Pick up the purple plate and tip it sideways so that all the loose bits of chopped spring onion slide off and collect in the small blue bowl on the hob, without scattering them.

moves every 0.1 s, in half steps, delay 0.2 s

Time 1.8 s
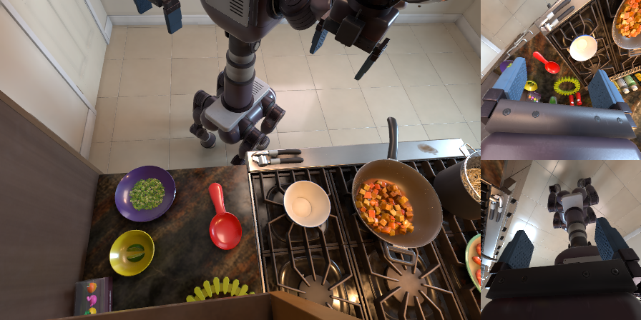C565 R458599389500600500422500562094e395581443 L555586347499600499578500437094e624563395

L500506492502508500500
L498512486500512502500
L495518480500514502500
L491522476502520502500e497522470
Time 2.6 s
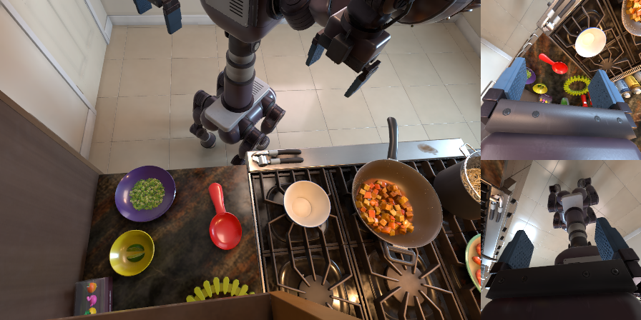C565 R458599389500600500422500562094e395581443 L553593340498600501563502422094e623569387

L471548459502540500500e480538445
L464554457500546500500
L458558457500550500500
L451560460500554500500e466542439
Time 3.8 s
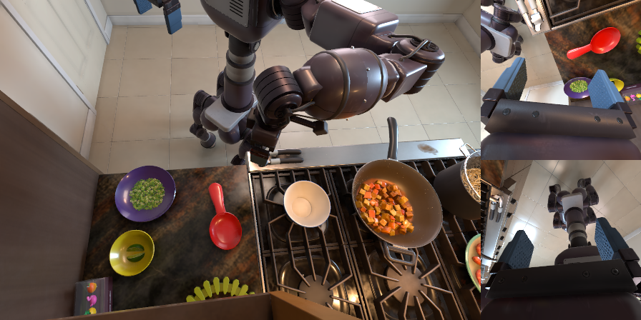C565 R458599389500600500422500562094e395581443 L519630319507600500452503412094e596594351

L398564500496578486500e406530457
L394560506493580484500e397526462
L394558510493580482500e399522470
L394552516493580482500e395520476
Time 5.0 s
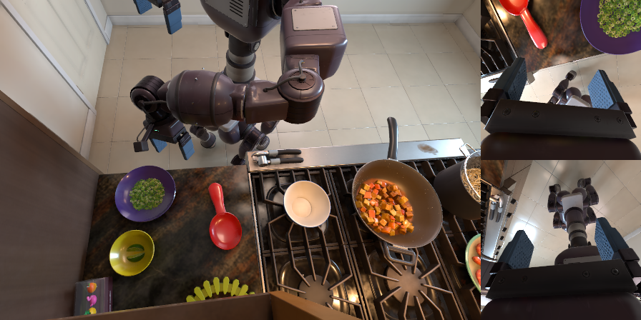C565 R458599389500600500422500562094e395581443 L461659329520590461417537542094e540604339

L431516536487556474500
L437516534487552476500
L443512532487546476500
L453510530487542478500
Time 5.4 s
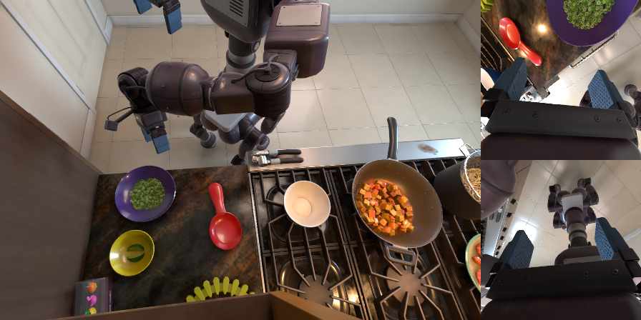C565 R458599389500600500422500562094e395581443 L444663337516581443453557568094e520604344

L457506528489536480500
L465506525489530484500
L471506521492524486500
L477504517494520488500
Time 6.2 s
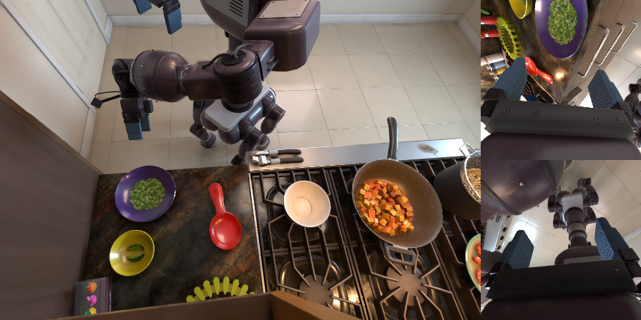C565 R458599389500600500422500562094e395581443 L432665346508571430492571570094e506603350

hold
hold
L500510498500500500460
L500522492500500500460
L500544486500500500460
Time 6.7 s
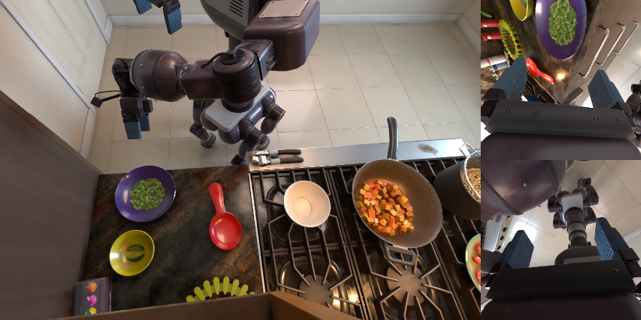C565 R458599389500600500422500562094e395581443 L432665346507570429493571570094e505603350

L499562480
L499572478
L499568476500500500460
L499552482500500500460
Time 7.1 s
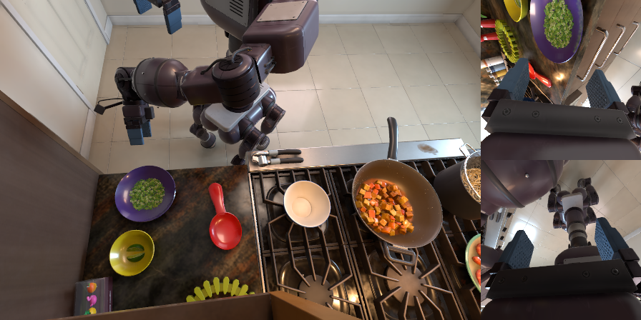C565 R458599389500600500422500562094e395581443 L432673343508570429493571570080e505608350

L500534490500502500471
L500516496
L500506498
hold
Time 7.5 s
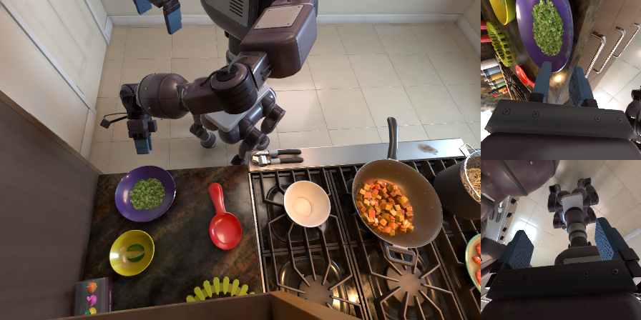C565 R458599389500600500422500562094e395581443 L431685340507570429493571570022e504615351

hold
L500506496
L502514492
L501530484
L501542476
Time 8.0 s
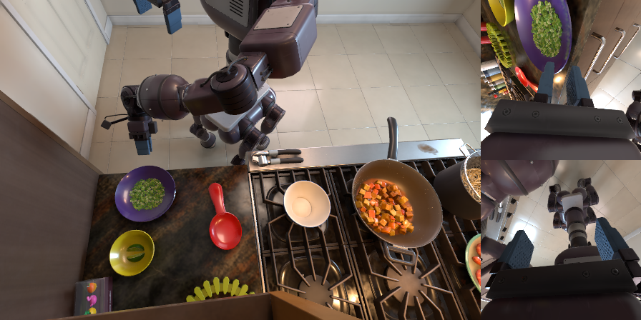C565 R458599389500600500422500562094e395581443 L431686339507570429493571570022e504616351

L501550468
L503548466
L503542468
L503532472
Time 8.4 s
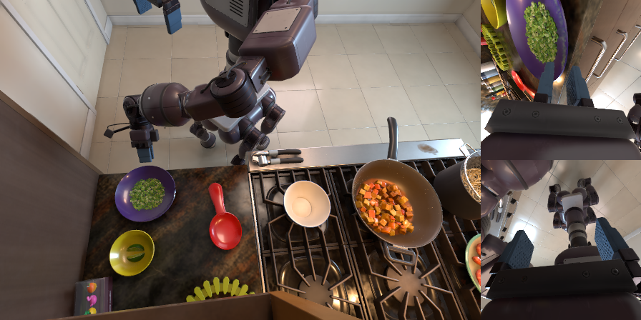C565 R458599389500600500422500562094e395581443 L432694334507570429493571570022e504622352

L503522480
L502512486
L500506494
L500502498
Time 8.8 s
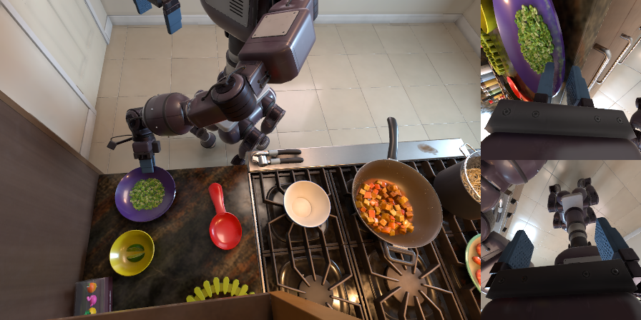C565 R458599389500600500422500562094e395581443 L432700329507570429494571570022e504625352

hold
L500500500500500502478
hold
hold
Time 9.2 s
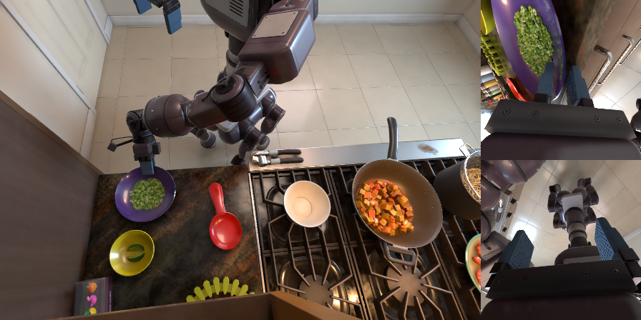C565 R458599389500600500422500562094e395581443 L432700328507570429494571570022e504625352

hold
hold
hold
hold
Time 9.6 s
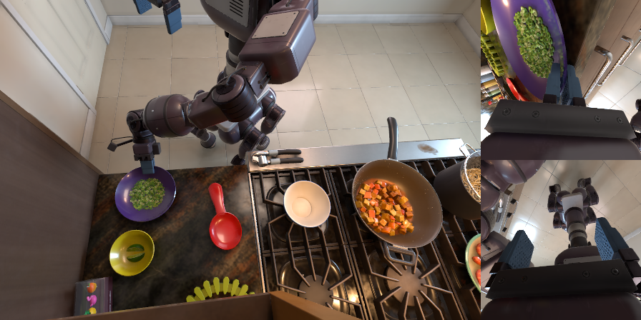C565 R458599389500600500422500562094e395581443 L432700328507570429493572569007e504625352

hold
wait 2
L500494500
L500482500
L502458500500498500500
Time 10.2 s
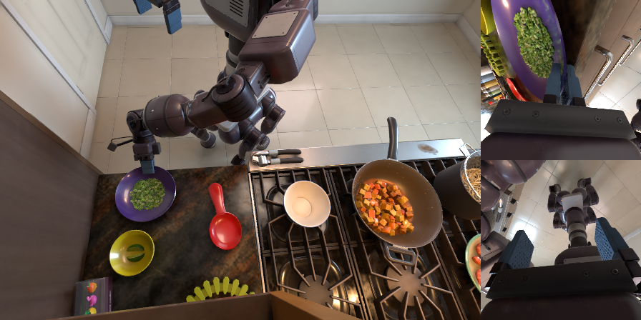C565 R458599389500600500422500562094e395581443 L432700328507570429494572569007e505625352

L506434498
L518414495
L534406491498498500500
L555406482498490500500
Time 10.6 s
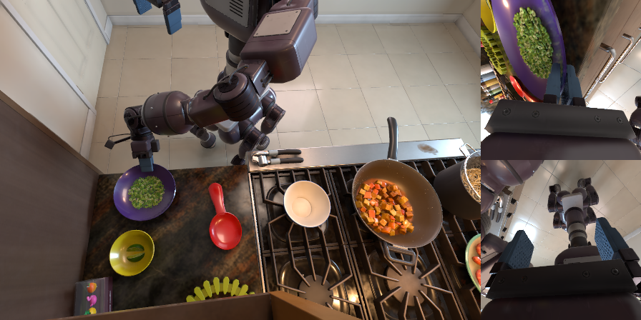C565 R458599389500600500422500562094e395581443 L433691328507571430493571570007e508617349

L577420475498484500500
L597444467498476498500
L607466462498470498500
L609484458498464498500
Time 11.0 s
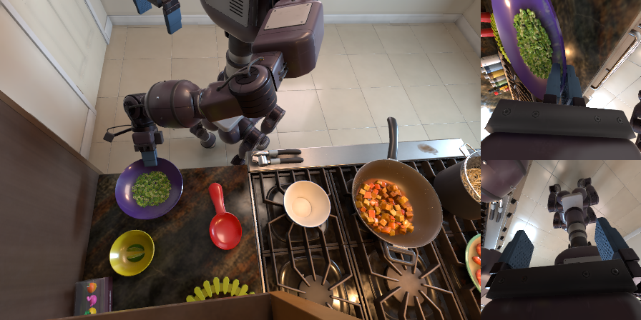C565 R458599389500600500422500562094e395581443 L445674324512571431487570570007e521606343

L605490456498462500500e564486486
L599492457496462500500e560490488
L595490457494462502500e560488492
L591492459492464508500
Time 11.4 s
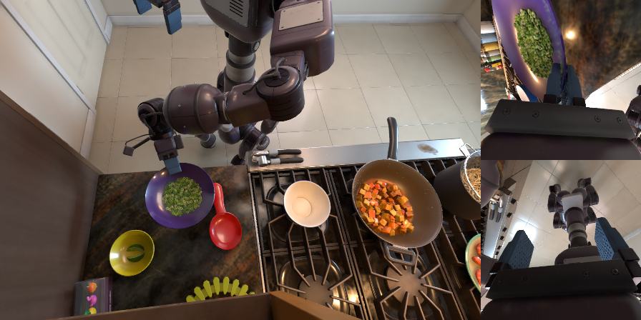C565 R458599389500600500422500562094e395581443 L464671317527571435473570566007e531604340

L589488457488466514500
L589490459489468518500
L589486457487470520500
L593484457487474522500
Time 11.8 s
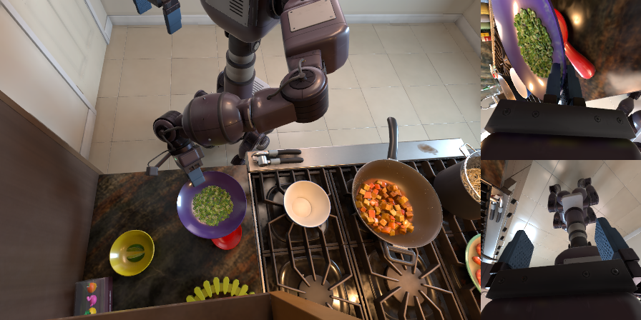C565 R458599389500600500422500562094e395581443 L485669307539571441450570551007e549602339

L599484461485478523500
L601482462487482520500
L599484467489488518500
L585486473490492512500
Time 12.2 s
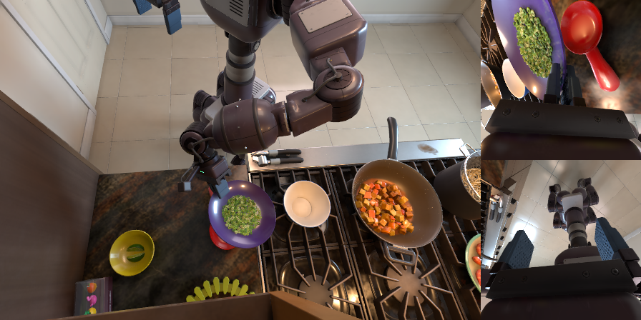C565 R458599389500600500422500562094e395581443 L503667298536573442431563536007e568600340

L571492481
L548494488
L530496493498500498500
L512498498
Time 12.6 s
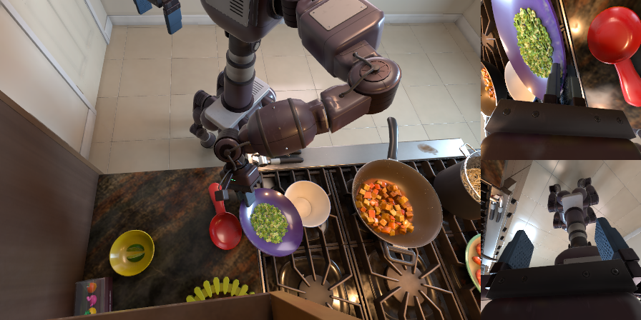C565 R458599389500600500422500562094e395581443 L520665292533573441424558530007e582597344

hold
L500496500
hold
hold
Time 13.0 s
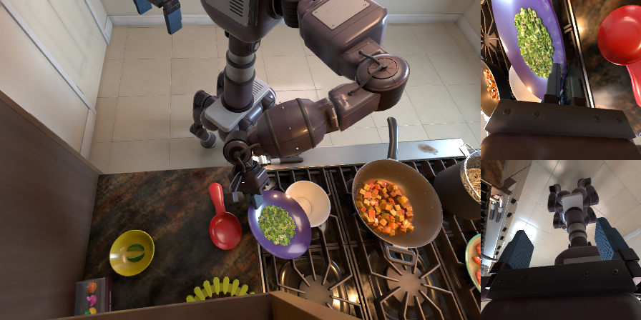C565 R458599389500600500422500562094e395581443 L522665292533573441424558530007e583597345

hold
L502496502496500502500
L504490504492500508500
L510484508487500516500
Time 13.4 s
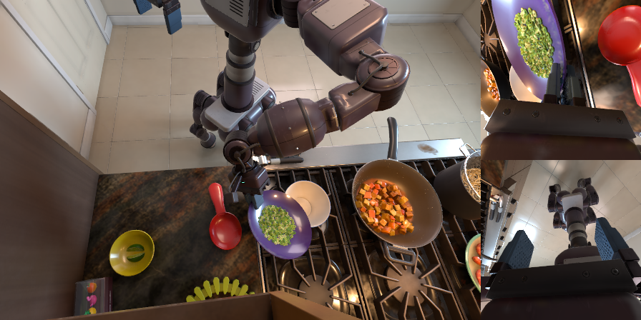C565 R458599389500600500422500562094e395581443 L523664292533573441424558530007e584597345

L514478512481500523500
L519474515479500527500
L521474517479500529500
L523476517479500529500
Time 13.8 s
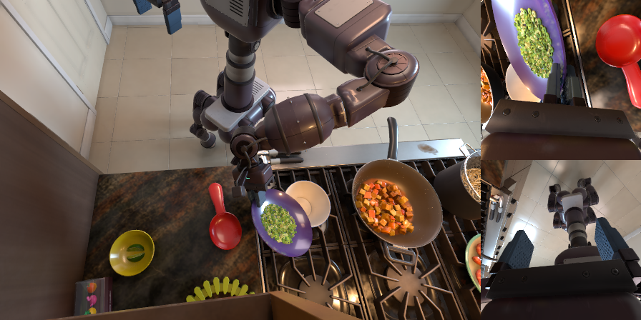C565 R458599389500600500422500562094e395581443 L525661293523571434417550525007e592594349

L523478517479500527500
L525478517479498525500
L525480517481498525500
L527482517481500525500
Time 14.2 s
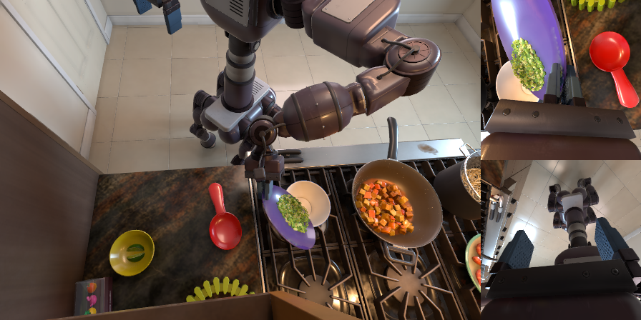C565 R458599389500600500422500562094e395581443 L528658296510566425409536520007e601592354

L527482517481500525500
L529482519479500525500
L529482521479498527500
L529484521481500527500
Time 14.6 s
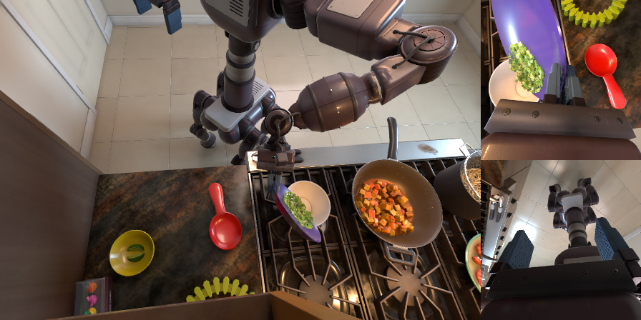C565 R458599389500600500422500562094e395581443 L534654300497555417403518516007e611589363

L531486521481500525500
L531486521481500525500
L531488521481498525500
L531488521481498527500
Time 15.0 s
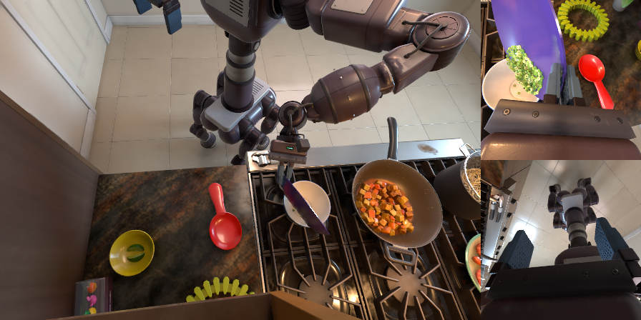C565 R458599389500600500422500562094e395581443 L541651304488542410401501514007e618586370

L533490523479500527500
L533490523479500527500
L533492523479500525500
L531492521481500525500
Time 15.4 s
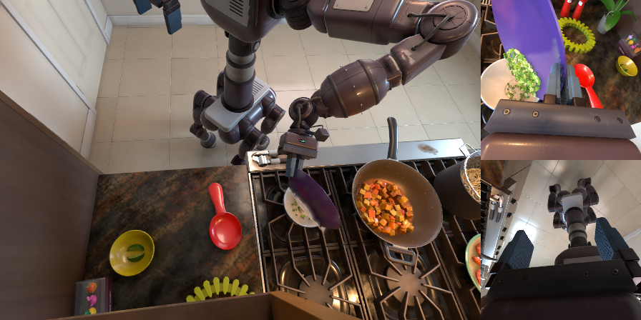C565 R458599389500600500422500562094e395581443 L547649308481527406403484515007e622583376

L533494521481500527500
L533494523479498529500
L533498523477498529500
L533500523477500529500
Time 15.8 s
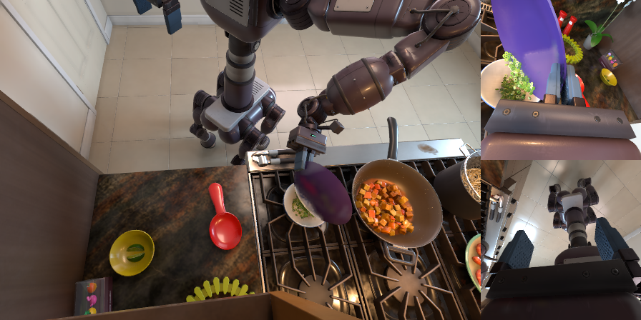C565 R458599389500600500422500562094e395581443 L554648312477511403407467518007e623582378

L533500521477500531500
L533502521477500531500
L533504521477500531500
L531508521477500531500
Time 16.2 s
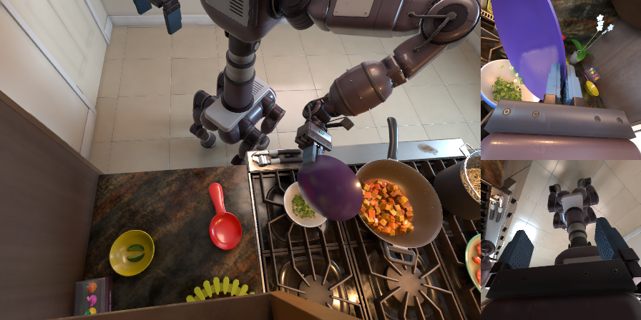C565 R458599389500600500422500562094e395581443 L560648317477492403416451524007e623584377

L527508519479500529500
L521510515483498521500
L512506510488498514500
L506502504
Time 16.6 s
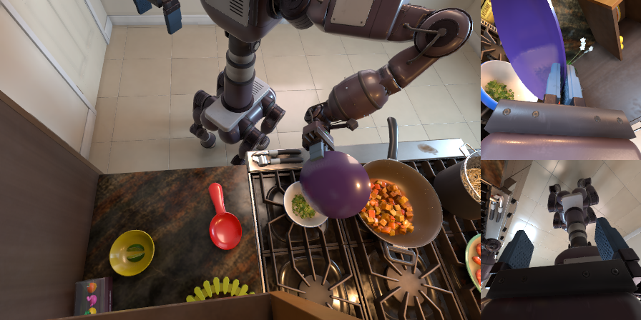C565 R458599389500600500422500562094e395581443 L566650321480474406428439532007e622589373

hold
hold
hold
L496496498500500496500
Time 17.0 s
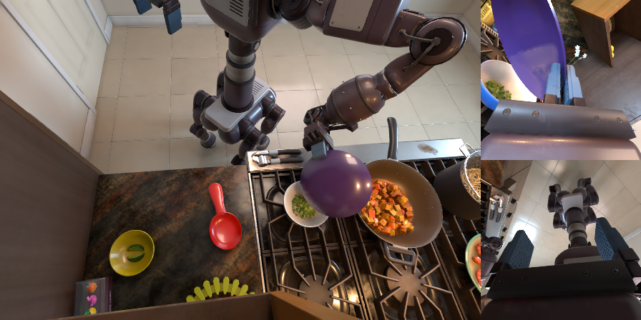C565 R458599389500600500422500562094e395581443 L568650322482470406431436533007e621590372

L492492494502500494500
L486486492506500488500
L476482489509502482500
L457474485515502473500
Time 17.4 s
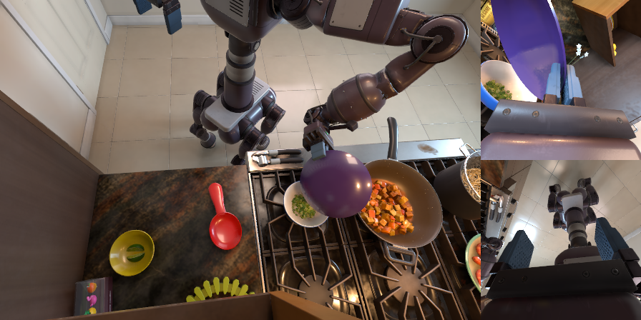C565 R458599389500600500422500562094e395581443 L566649321481474405428438531007e622588373

L441472482519500467500
L427472481519498465500
L421482481517500463500
L413490481515500463500
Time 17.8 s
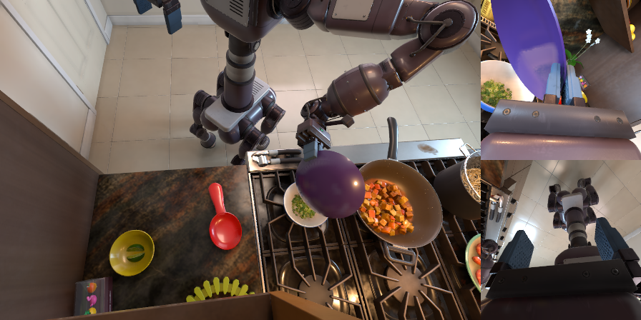C565 R458599389500600500422500562094e395581443 L555645318478491403416451523007e622584376

L407498481513498462500
L397502484511498462500e454534436
L389506484509500462500e435536424
L383508486507502462500e417536419
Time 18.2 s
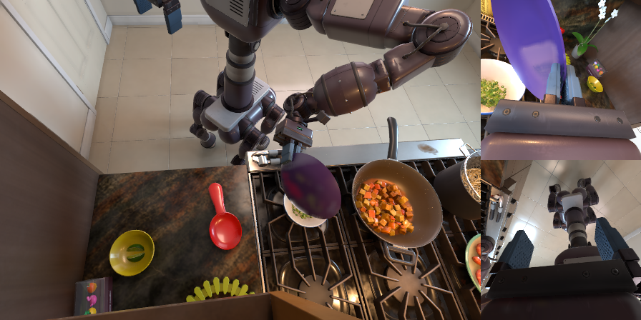C565 R458599389500600500422500562094e395581443 L537644314480507402406471518007e616589367

L384514490507502460500
L390518494505502460500
L392520494505502460500
L396526496505504460500
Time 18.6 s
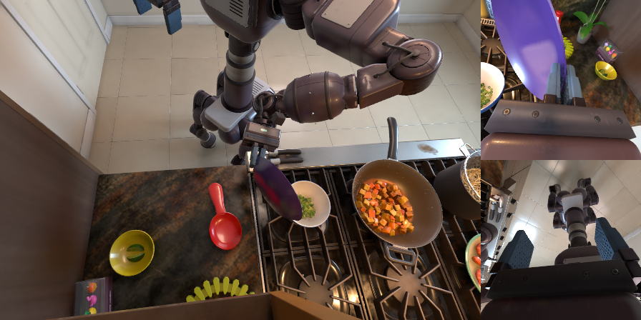C565 R458599389500600500422500562094e395581443 L517646312482516403402494517007e603595355

L402532497505506460500
L408538501503506460500
L412540503503508460500
L414542507505508460500e401518475
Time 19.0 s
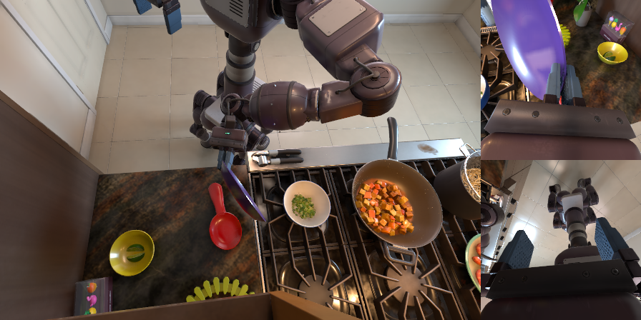C565 R458599389500600500422500562094e395581443 L494653312485525404405524521007e577603342

L418542507505510462500e401514483
L422542509505510462500
L426542511505512462500
L430540514505512462500
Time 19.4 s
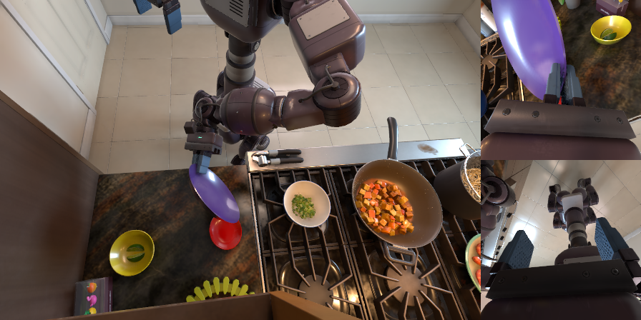C565 R458599389500600500422500562094e395581443 L477662313487533406416547528007e558606339

L432538514507514462500
L433536516509514462500
L435534518509514464500
L439532520509514464500
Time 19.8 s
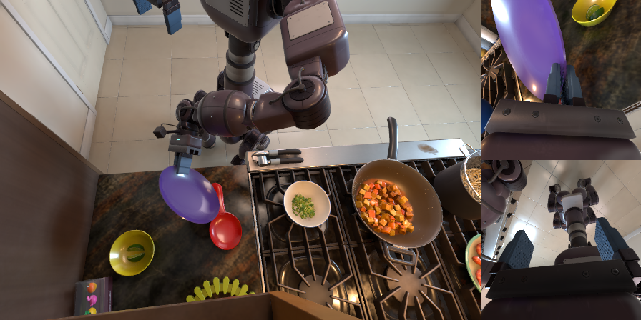C565 R458599389500600500422500562094e395581443 L464669315488540409432564537007e546609338

L441532520511514464500
L441530522513514466500
L441528524515514465500
L441526524517512465500
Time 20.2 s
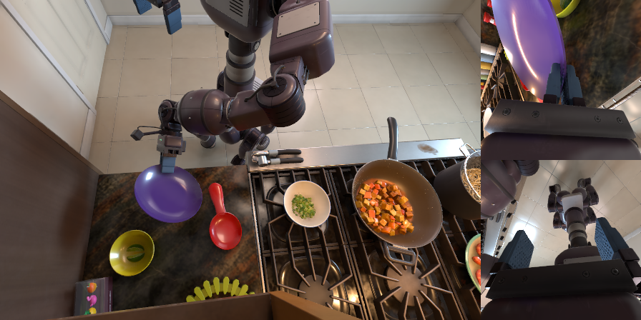C565 R458599389500600500422500562094e395581443 L450678320492551415457576550007e528611341

L445528524517510465500
L451530522517510467500
L457534522517508469500
L461546517515506473500
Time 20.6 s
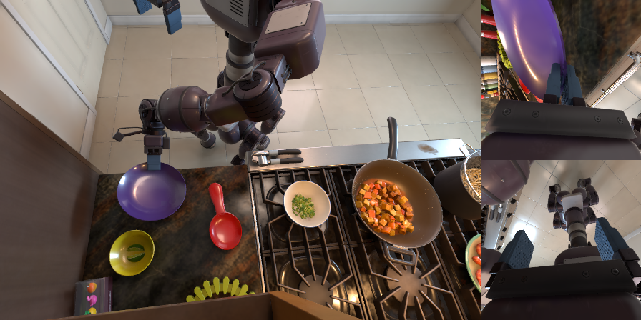C565 R458599389500600500422500562094e395581443 L439684325499563423480576562007e515613346

L463558517511504480500
L476560511506502488500
L492552504
L502536500
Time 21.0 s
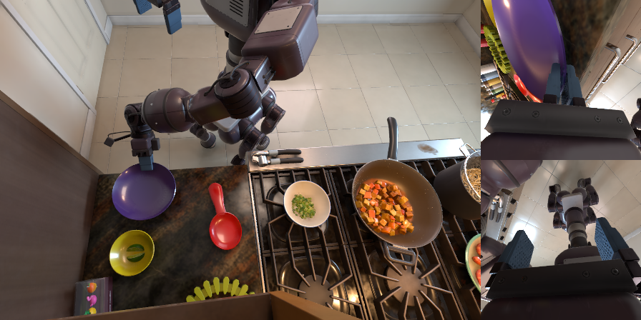C565 R458599389500600500422500562094e395581443 L432695328507570429493571570007e505620351

L502524500
L500510500
L500504500
hold
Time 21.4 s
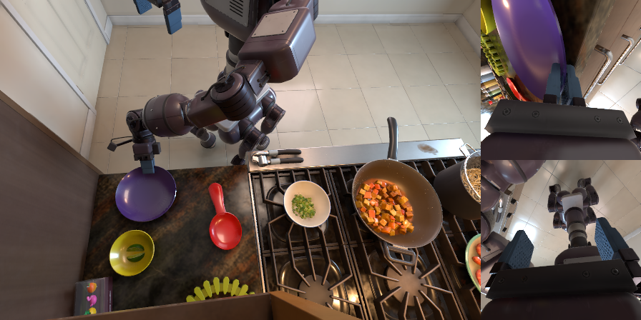C565 R458599389500600500422500562094e395581443 L432700328508569428494572569007e504624353

hold
hold
L500504500502500502515
hold
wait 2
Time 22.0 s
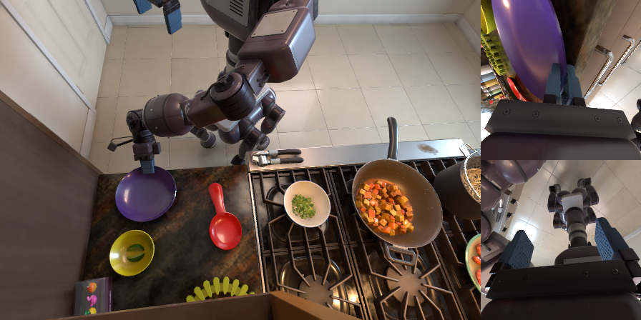C565 R458599389500600500422500562094e395581443 L432700328507570429493572569007e504624353

hold
hold
hold
hold
L500500502
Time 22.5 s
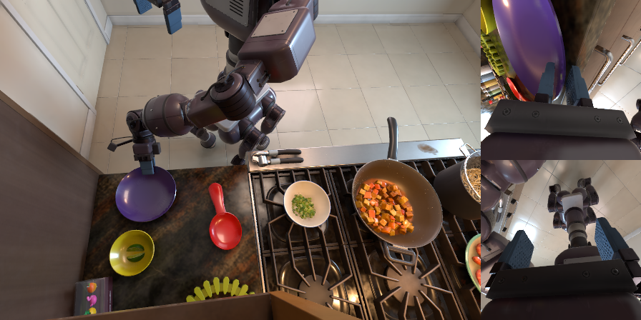C565 R458599389500600500422500562094e395581443 L432700328507570429493572569021e504624353

L500496506
L498486514
L497474524
L495462536500500500535
L496452546
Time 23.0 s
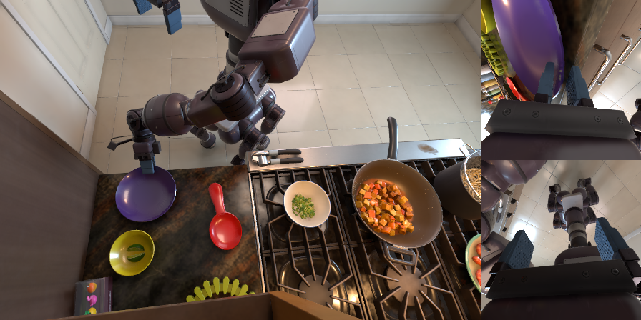C565 R458599389500600500422500562094e395581443 L432699330507570429493572570022e504622352

L494440552500500500540e490456498
L494430556500500500540
L494428554500500500540
L494430550502498500540
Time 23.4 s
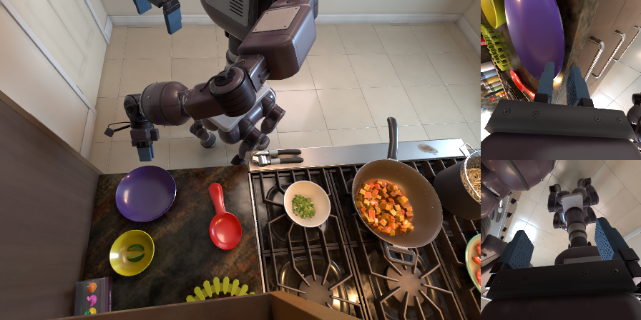C565 R458599389500600500422500562094e395581442 L431688339506570429493572569030e503614352

L495444540502498498540
L495462526500500498532
L498480514
hold
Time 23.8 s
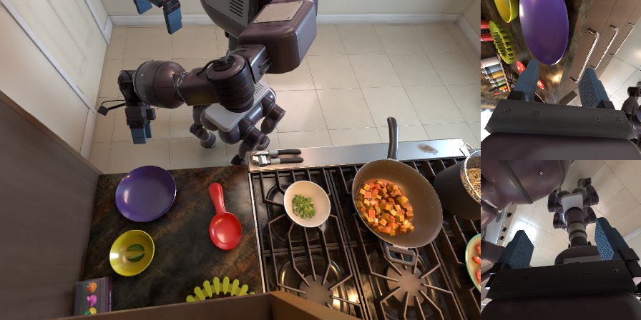C565 R458599389500600500422500562094e395581443 L430676348507570429493571570066e502608352

hold
L500500500
hold
hold
